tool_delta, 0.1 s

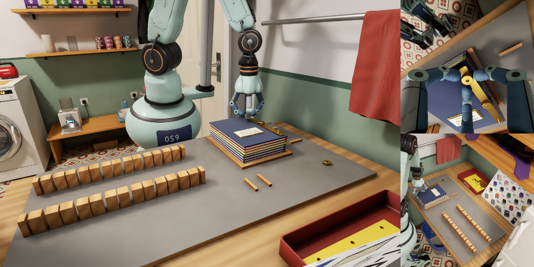R 156 287 790, 0 100 0, 80 0 -60, 24, tips 0 -20 132, 18 10 132, -17 10 133. Base. Camera 363, -2 40 92, 100 4 0

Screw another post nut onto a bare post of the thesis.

R500500500500500441499t500500499i499500500m500500500 B500500500
